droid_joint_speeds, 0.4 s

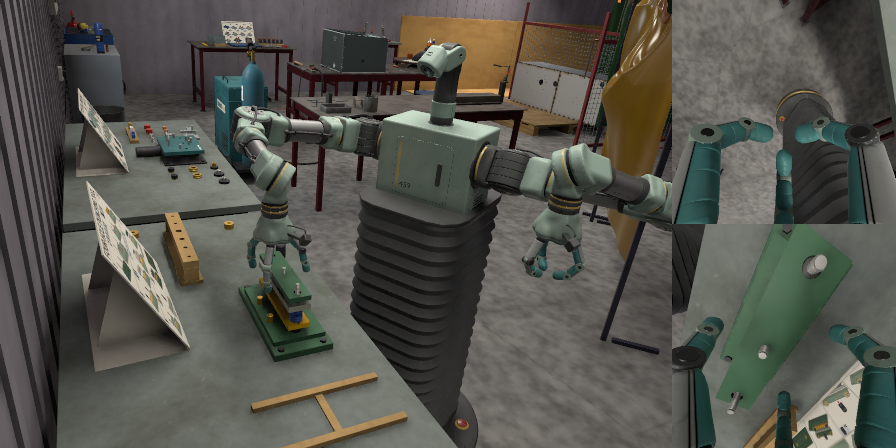R joints 101 28 -103 91 -111 99 -119, 533 -138 135, -1 0 -100, 86 -50 -1, 123, tips 0 -81 147, 55 32 146, -56 32 146. L joints 117 86 -92 133 -122 136 -31, 286 397 230, 0 -1 -100, 87 -49 0, 27, tips 0 21 132, 19 -11 133, -19 -11 133. Torso joints 379. Base. Camera 1349 572 753, -76 -51 -41, -58 81 7

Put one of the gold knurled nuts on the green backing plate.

[0.14, 0.44, -0.02, 0.47, 0.00, 0.05, 0.07, 0.18, 0.000, 0.024, 0.000, 0.000, 0.000, 0.000, 0.000, 0.000, 0.000, 0.00, 0.00, 0.00, 0.01, 0.00, 0.00, 0.01, 0.81, 0.000, 0.000, 0.000, 0.000, 0.000, 0.000, 0.000, 0.000, 0.000, 0.000, 0.000, 0.000, 0.000]
